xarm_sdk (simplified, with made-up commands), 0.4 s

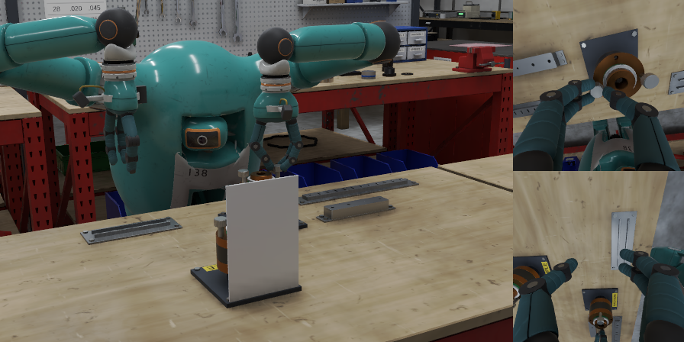R 436 -302 1026, 1 -1 -100, -100 0 -1, 61, tips 0 -40 146, 12 38 147, -12 38 147. L 443 8 981, 0 0 -100, -25 -97 0, 10, tips 0 14 145, 12 -13 146, -12 -13 146. Base. Camera 1627 -632 1320, -86 43 -26, 45 89 -2
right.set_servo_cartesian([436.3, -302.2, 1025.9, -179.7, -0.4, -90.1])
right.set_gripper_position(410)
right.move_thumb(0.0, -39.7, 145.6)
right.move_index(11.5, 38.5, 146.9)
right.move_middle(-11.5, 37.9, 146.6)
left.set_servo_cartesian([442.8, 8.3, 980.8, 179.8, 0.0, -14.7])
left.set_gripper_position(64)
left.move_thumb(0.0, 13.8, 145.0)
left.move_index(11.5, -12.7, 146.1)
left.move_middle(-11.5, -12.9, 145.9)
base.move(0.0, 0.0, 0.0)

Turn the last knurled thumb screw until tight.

right.set_servo_cartesian([436.6, -301.9, 1025.9, -179.7, -0.4, -90.1])
right.set_gripper_position(414)
right.move_thumb(0.0, -40.2, 145.6)
right.move_index(11.5, 38.8, 146.9)
right.move_middle(-11.5, 39.1, 146.6)
left.set_servo_cartesian([441.9, 9.7, 980.7, 180.0, 0.0, -35.6])
left.set_gripper_position(0)
left.move_thumb(0.0, -9.1, 133.1)
left.move_index(11.5, 4.9, 138.2)
left.move_middle(-11.5, 3.6, 139.0)
base.move(0.1, 0.0, 0.0)
